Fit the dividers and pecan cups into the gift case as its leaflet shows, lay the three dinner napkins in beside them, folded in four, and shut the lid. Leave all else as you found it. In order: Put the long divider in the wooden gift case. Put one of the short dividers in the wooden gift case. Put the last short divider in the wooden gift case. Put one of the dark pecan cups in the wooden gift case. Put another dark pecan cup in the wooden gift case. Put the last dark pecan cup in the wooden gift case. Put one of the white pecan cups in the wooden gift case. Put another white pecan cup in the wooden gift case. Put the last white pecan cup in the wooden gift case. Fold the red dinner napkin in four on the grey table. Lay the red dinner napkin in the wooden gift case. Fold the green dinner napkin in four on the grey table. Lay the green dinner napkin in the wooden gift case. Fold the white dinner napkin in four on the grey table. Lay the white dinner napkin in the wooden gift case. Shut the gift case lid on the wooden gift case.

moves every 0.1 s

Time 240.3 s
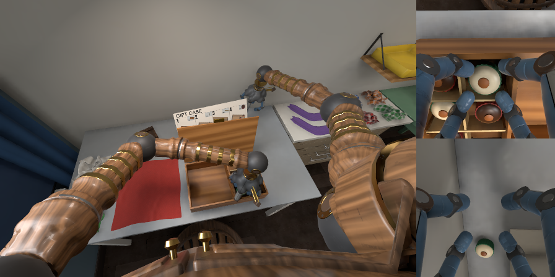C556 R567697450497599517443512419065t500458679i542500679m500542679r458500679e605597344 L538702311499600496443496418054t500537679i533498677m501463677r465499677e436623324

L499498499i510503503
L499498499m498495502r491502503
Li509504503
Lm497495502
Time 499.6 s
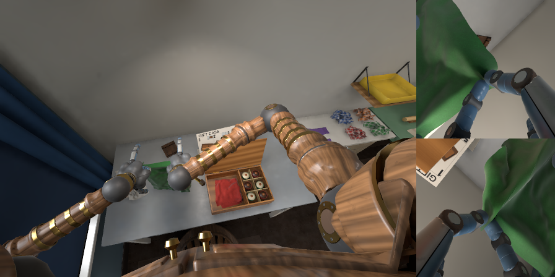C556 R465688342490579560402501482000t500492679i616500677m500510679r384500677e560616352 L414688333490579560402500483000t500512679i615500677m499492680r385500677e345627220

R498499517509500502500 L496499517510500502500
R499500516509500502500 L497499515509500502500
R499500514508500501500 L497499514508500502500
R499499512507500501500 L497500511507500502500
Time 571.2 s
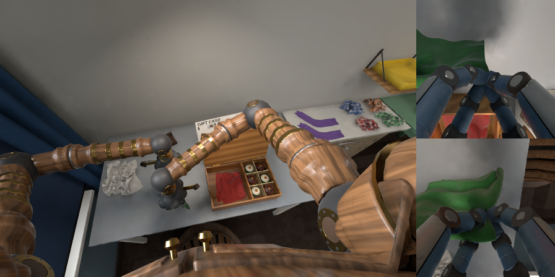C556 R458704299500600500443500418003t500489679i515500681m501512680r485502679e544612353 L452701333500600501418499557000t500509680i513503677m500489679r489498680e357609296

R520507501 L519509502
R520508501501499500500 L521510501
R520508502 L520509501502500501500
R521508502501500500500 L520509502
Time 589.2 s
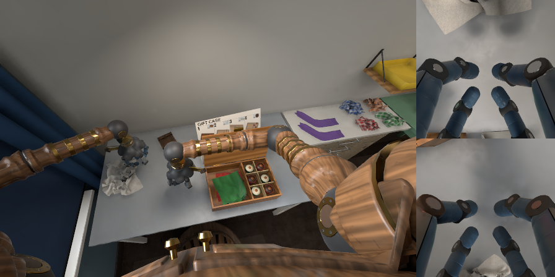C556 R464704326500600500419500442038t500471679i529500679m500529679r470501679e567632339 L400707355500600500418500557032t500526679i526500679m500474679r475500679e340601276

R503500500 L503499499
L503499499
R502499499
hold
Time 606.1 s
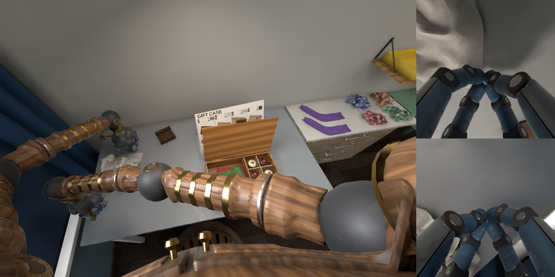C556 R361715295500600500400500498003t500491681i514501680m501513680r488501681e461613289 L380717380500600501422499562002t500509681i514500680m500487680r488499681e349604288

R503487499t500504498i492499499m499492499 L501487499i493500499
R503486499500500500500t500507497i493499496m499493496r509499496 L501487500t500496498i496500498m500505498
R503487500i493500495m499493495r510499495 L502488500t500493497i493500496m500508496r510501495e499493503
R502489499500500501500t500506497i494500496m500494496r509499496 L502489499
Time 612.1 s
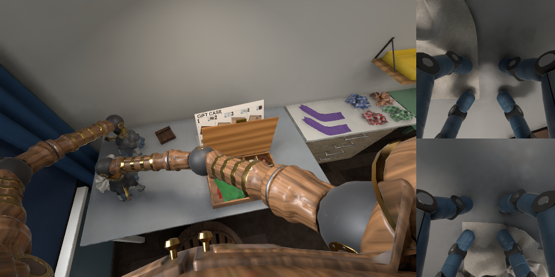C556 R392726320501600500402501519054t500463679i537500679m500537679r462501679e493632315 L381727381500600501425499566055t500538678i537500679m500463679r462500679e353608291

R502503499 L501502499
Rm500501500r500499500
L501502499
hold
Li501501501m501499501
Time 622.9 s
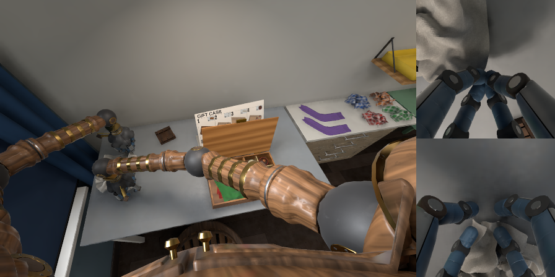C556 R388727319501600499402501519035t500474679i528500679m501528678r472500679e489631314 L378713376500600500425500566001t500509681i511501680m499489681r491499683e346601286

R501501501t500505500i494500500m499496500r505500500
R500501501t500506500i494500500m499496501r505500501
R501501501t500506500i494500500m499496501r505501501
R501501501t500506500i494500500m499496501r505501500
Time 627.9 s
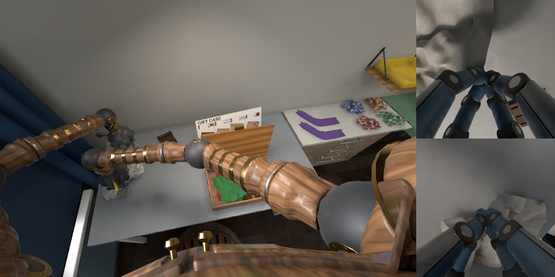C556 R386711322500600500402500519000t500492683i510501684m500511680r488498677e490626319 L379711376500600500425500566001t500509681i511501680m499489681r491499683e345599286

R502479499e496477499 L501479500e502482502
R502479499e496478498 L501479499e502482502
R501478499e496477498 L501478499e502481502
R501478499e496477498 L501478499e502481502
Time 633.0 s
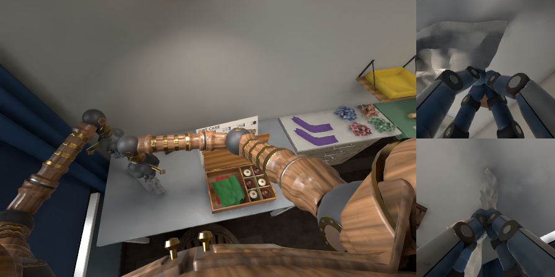C556 R423698329500600500406500466000t500492683i510501684m500511680r488498677e529632336 L379697361500600500400500492001t500509681i511501680m499489681r491499683e353632259

R520492507500491499500 L504492488500487501500
R519492508500491499500e513492510 L504493488500487500500
R519492509499491499500 L503493488500488500500
R519492510499492500500 L504493488499488500500
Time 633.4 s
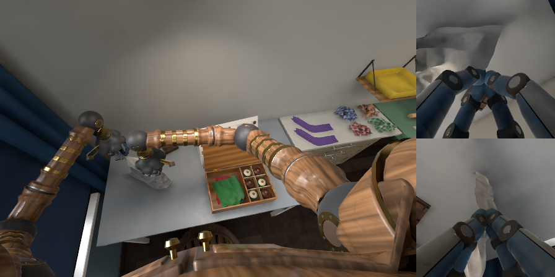C556 R433694334500600500412500452000t500492683i510501684m500511680r488498677e537630340 L380693355500600501405500470001t500509681i511501680m499489681r491499683e354635254

R519493511500492500500 L505493488499487500500e502503496
R519493511500491500500 L505493488500487500500e496497495
R519492511500491499500 L505492487500488500500e491491495
R519492511500491499500 L504492487499488500500e489489496
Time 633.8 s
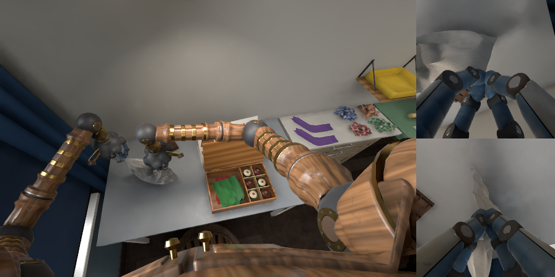C556 R440691339500600500420500440000t500492683i510501684m500511680r488498677e544628343 L381691350500600501412500452001t500509681i511501680m499489681r491499683e353635250

R518492511500491500500 L504493487499488500500e488488497
R518493511500491500500 L504493488500487500500e488487496
R519493512500491500500 L505493488500487500500e490488495
R519493512500491499500 L505492487500488499500e494494495
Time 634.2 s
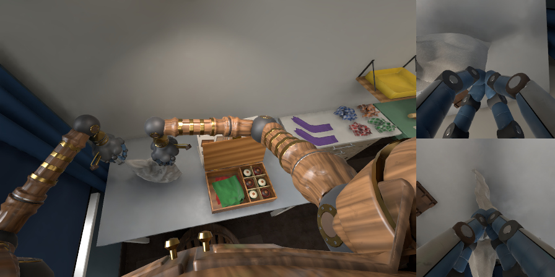C556 R448688344500600500429500430000t500492683i510501684m500511680r488498677e553625346 L383688345499600501424500436001t500509681i511501680m499489681r491499683e348630247

R518493510500492499500 L505493488499488499500e494494496
R516493509500493500500 L504494489499489500500e492490498
R514493509500493500500 L503494490500491500500e492489498
R513495508499494500500 L503495491500492499500e493491498
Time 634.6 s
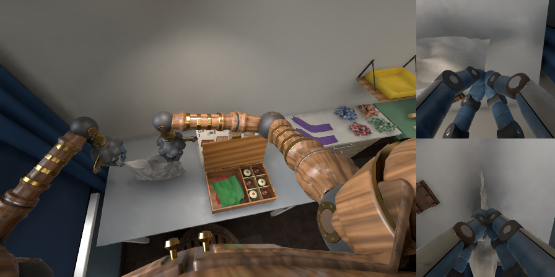C556 R455685349500600500438500422000t500492683i510501684m500511680r488498677e559622348 L384685340499600501435500424000t500509681i511501680m499489681r491499683e344626244

R511496505499496500500 L502496493500493500500e494492500
R508497504500497499500 L503497495500495500500e495492501
R506497502501497499500 L503497496499497499500
R504498501 L501497497499498500500
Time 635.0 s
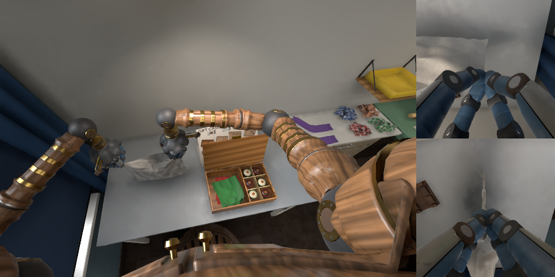C556 R458684351501600500443500418000t500492683i510501684m500511680r488498677e562620348 L385684338500600500442500419000t500509681i511501680m500489681r491499683e342623243

L501499498500499500500
hold
hold
hold
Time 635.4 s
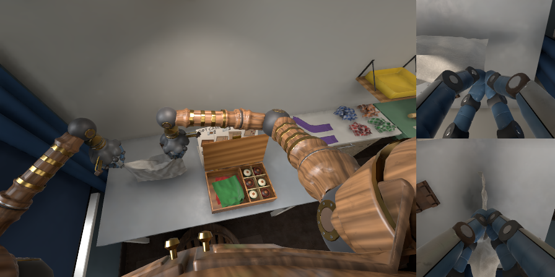C556 R459684351501600500443501418000t500492683i510501684m500511680r488498677e562620348 L385684338500600500443500418000t500509681i511500680m500489681r491499683e343624243

hold
hold
hold
R501500499500500501500
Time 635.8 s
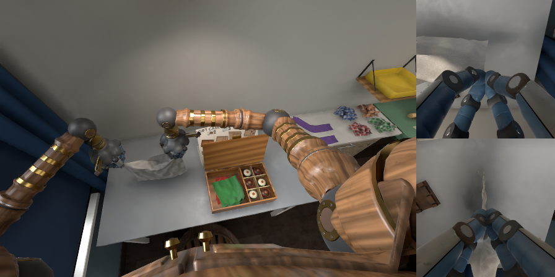C556 R459684351501600500443501418000t500492683i510501684m500511680r488498677e562620348 L385684338500600500443500418000t500509681i511500680m500489681r491499683e343624243

hold
hold
hold
hold
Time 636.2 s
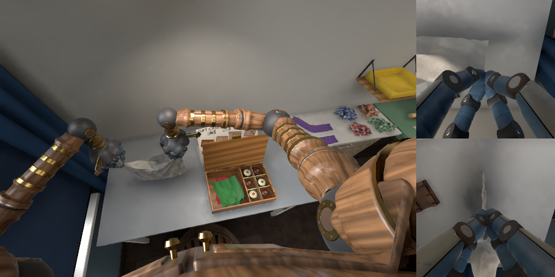C556 R458684351500600500443500418000t500492683i510501684m500511680r488498677e563620348 L385684338500600500443500418000t500509681i511500680m500489681r491499683e342624243

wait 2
R502500499 L501500499
R502502499 L501501499
R502505499 L501504498
R503508499 L500507497
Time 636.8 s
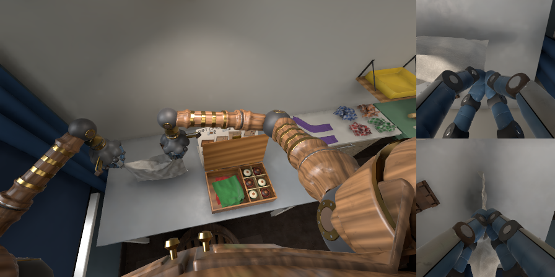C556 R459686351500600500443500418000t500492683i510501684m500511680r488498677e563621348 L385685338500600500443500418000t500509681i511500680m500489681r491499683e343624243

R503511498 L500509496
R503513498 L500511495
R504515497 L500513494
R504516496 L501513492
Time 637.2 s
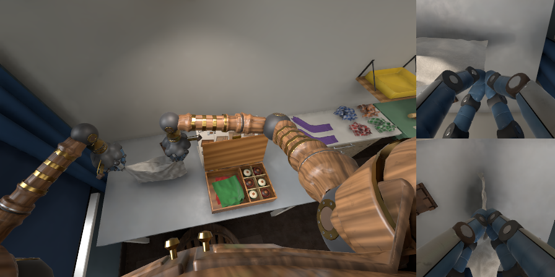C556 R460692351500600500443500418000t500492683i510501684m500511680r488498677e564623346 L384691336500600500443500418000t500509681i511500680m500489681r491499683e344626240

R504516495 L502513490
R504516493 L502512489
R504515490 L503511488
R504514489 L504511488
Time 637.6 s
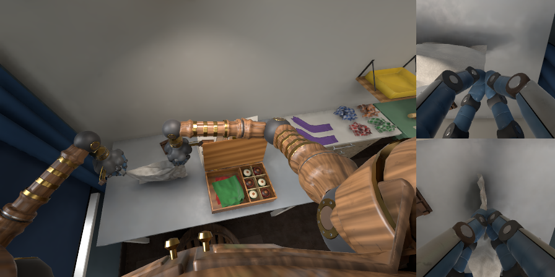C556 R461699348500600500443500418000t500492683i510501684m500511680r488498677e565627343 L384697332500600500443500418000t500509681i511500680m500489681r491499683e345628235

R504513488 L504511487
R503512487e500504497 L503510487
R503512486 L503510486
R504512486 L504510486
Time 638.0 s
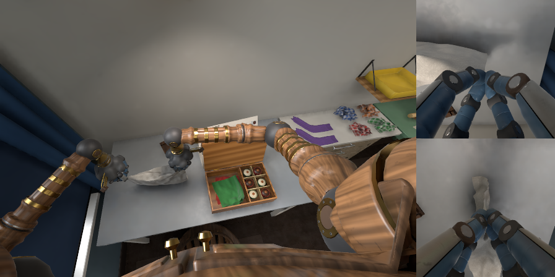C556 R462705343500600500443500418000t500492683i510501684m500511680r488498677e566630341 L385702326500600500443500418000t500509681i511500680m500489681r491499683e346630229

R504511485 L504510486
R504511485 L504510486
R504511485 L503510486
R504511485 L503510486
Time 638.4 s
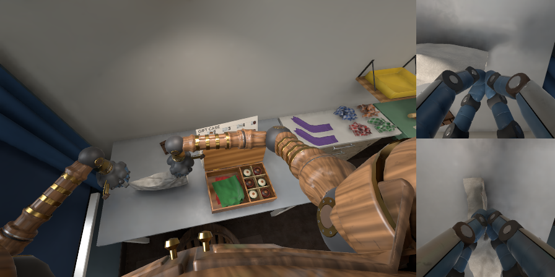C556 R463711337500600500443500418000t500492683i510501684m500511680r488498677e567633338 L386707321500600500443500418000t500509681i511500680m500489681r491499683e347631224

R504510485 L503509486
R504511485 L503509486
R504511485 L504510486
R504511485 L504510486
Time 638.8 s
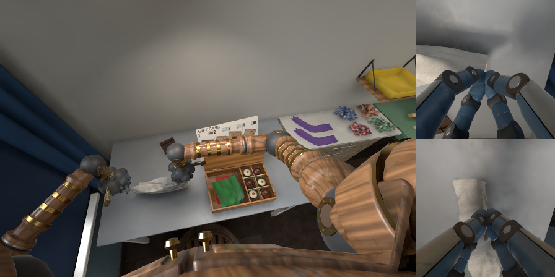C556 R464716331500600500443500418000t500492683i510501684m500511680r488498677e568636336 L387712315500600500443500418000t500509681i511500680m500489681r491499683e348632218

R504511485 L503509486
R504511485 L504509486e499498492
R504511484 L504510486e493491496
R504510485 L503510486e489486499
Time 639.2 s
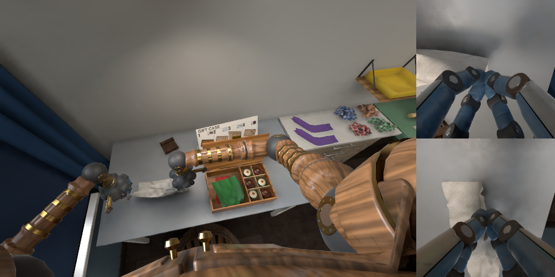C556 R465721324500600500443500418000t500492683i510502684m500511680r488498677e568639333 L388716309500600500443500418000t500509681i511500680m500489681r491499683e348630214

R504510485 L503509486e492488497
R503510485 L504509486e492488498
R504511484 L504509485e489485501
R504511484 L504509485e493490498
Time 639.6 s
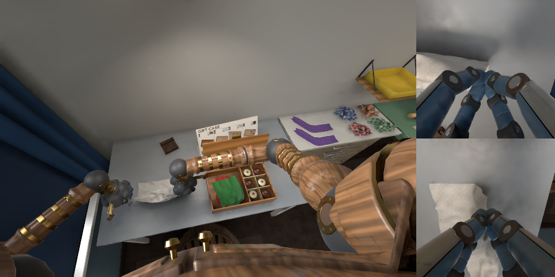C556 R466726318500600500443500418000t500492683i510502684m500511680r488498677e569642330 L390721303500600500443500418000t500509681i511500680m500489681r491499683e343624213

R504510485 L503509486e498496494
R504510485 L503510486e495493498
R504511484 L503510486e491487504
R504510485 L503509486e494491501
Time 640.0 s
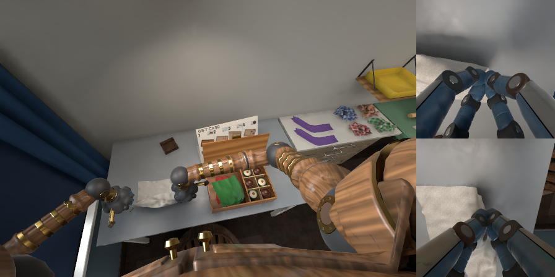C556 R467731311500600500443500418000t500492683i510502684m500511680r488498677e569645327 L390726297500600500443500418000t500509681i511500680m500489681r491499683e341620213

R504509487 L504508487e500498495
R503509487 L503507488e501500494
R503507489 L503506489e498497498
R503505491 L503505491e495494504
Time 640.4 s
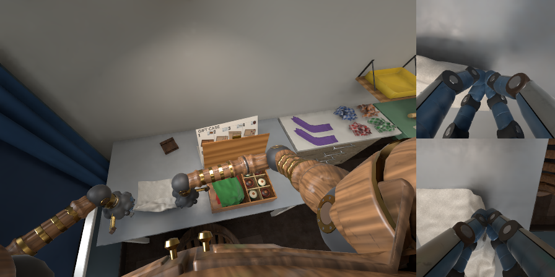C556 R469735306500600500443500418000t500492683i510502684m500511680r488498677e569647325 L391730292500600500443500418000t500509681i511500680m500489681r491499683e341619210

R502503494 L502503495e494492507
R501502496 L501501497e494492508
L501500498e496495506
Le498498503
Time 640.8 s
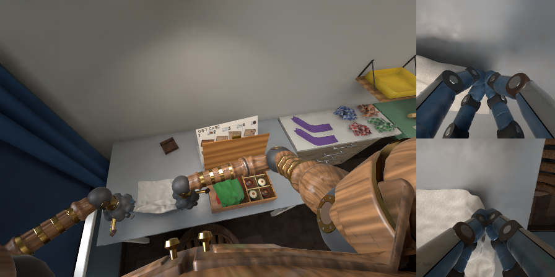C556 R469736304500600500443500418000t500492683i510502684m500511680r488498677e569647324 L391731291500600500443500418000t500509681i511500680m500489681r491499683e339616213

hold
hold
hold
hold
R501500501 L501500501
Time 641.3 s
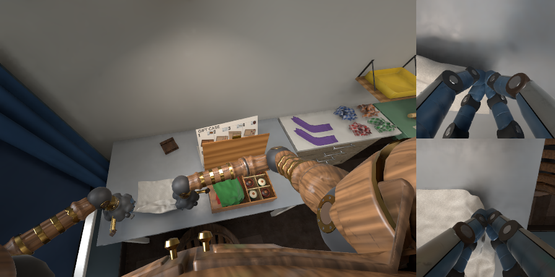C556 R469736304500600500443500418000t500492683i510502684m500511680r488498677e569647324 L392731291500600500443500418000t500509681i511500680m500489681r491499683e338616213

R501500502 L501500502
R501500503 L500499505
R500500505 L499500507
R499501508 L499501510
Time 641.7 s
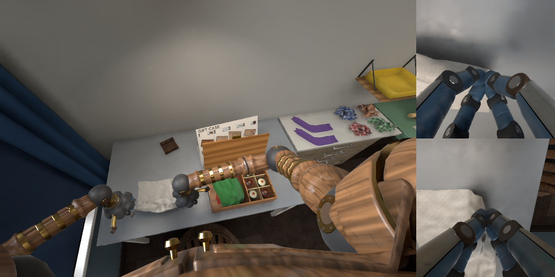C556 R468736306500600500443500418000t500492683i510502684m500511680r488498677e569647325 L391731293500600500443500418000t500509681i511500680m500489681r491499683e338616215

R499501510 L499500513
R499502512 L498500515
R499502512 L497501516
R498502512 L498502516
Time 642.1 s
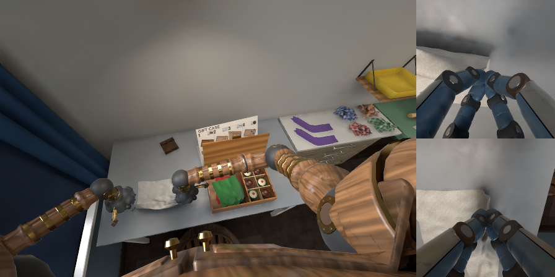C556 R467738312500600500443500418000t500492683i510502684m500511680r488498677e568646326 L390732301500600500443500418000t500509681i511500680m500489681r491499683e338618220

R498502513 L498503516
R499503512 L498503516
R499504511 L498504515
R499504511 L499505514
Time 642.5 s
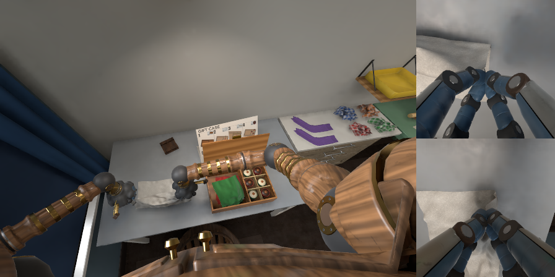C556 R466739318500600500443500418000t500492683i510502684m500511680r488498677e567645327 L388734308500600500443500418000t500509681i511500680m500489681r491499683e339620226

R499505511 L498506514
R499506511 L498507514
R499506511 L499508514
R499507511 L499509513
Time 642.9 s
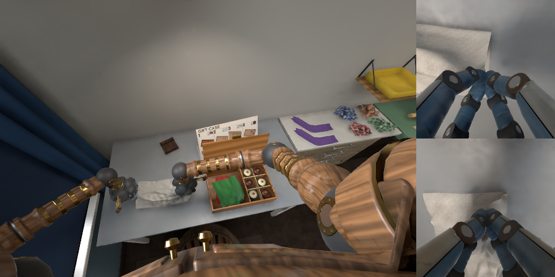C556 R465742323500600500443500418000t500492683i510502684m500511680r488498677e566645327 L387738314500600500443500418000t500509681i511500680m500489681r491499683e341622232

R499507510 L498510513
R499508510 L499510513
R500508510 L499510512
R500508509 L498510512501500501500
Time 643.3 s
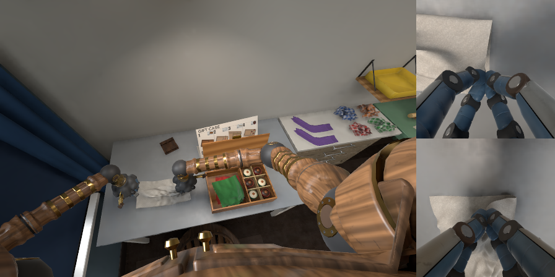C556 R465746327500600500443500418000t500492683i510502684m500511680r488498677e564645328 L386743320500600500443500418000t500509681i511500680m500489681r491499683e343625237

R499508509 L498510512
R499508509 L500511511
R500509509 L499512510
R499510508 L499512510
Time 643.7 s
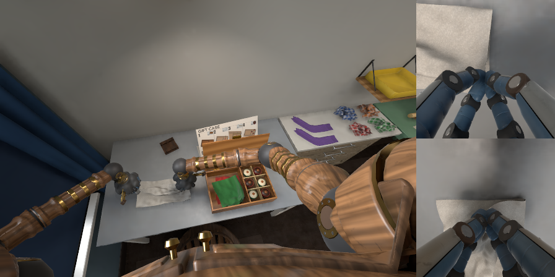C556 R464751332500600500443500418000t500492683i510502684m500511680r488498677e562645327 L385749326499600500443500418000t500509681i511500680m500489681r491499683e345628242

R499510507 L499512510
R500509506 L500512509
R500508506 L500511508
R500506505 L499508506
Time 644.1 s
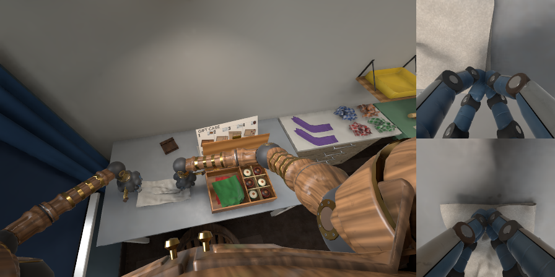C556 R463754335500600500443500418000t500492683i510502684m500511680r488498677e560646327 L384754329500600500443500418000t500509681i511500680m500489681r491499683e349631246

R500505504 L500506504
R501503502 L501504502
R501501501 L501502501
R501500500
